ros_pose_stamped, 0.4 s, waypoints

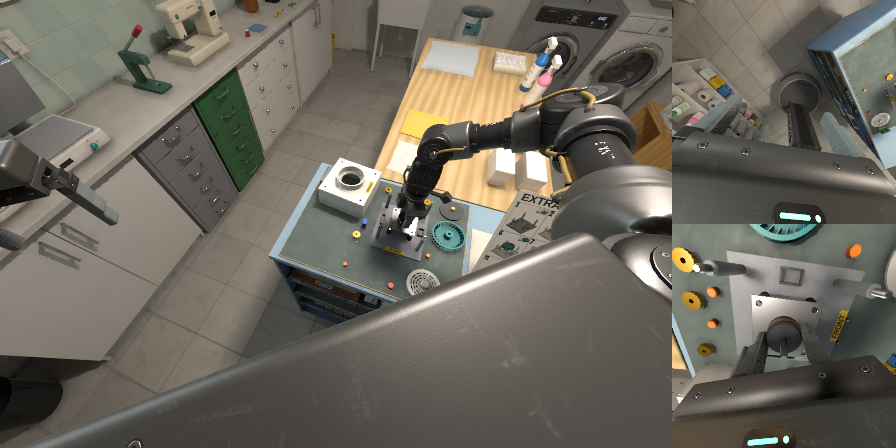R 450 -387 76, 0 0 -100, -94 34 0, 45. L 411 280 453, 0 0 -100, 0 -100 0, 110. Base. Head -20 58. Camera 116 -24 742, 50 -18 -85, -34 -94 0
right_pose: {position: {x: 0.4503, y: -0.3875, z: 0.0763}, orientation: {x: 0.574, y: -0.819, z: -0.002, w: 0.001}}
right_gripper: {position: 0.0452}
left_pose: {position: {x: 0.4111, y: 0.2795, z: 0.4527}, orientation: {x: -1.000, y: 0.000, z: 0.000, w: 0.000}}
left_gripper: {position: 0.1100}
base: {forward: 0.0000, left: 0.0000, turn_left: 0.000}
head: {pan: -0.347, tilt: 1.012}

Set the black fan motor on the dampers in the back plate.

right_pose: {position: {x: 0.4496, y: -0.3863, z: 0.0729}, orientation: {x: 0.573, y: -0.819, z: -0.001, w: 0.000}}
right_gripper: {position: 0.0353}
left_pose: {position: {x: 0.4106, y: 0.2800, z: 0.4526}, orientation: {x: -1.000, y: 0.000, z: 0.000, w: 0.000}}
head: {pan: -0.345, tilt: 1.012}
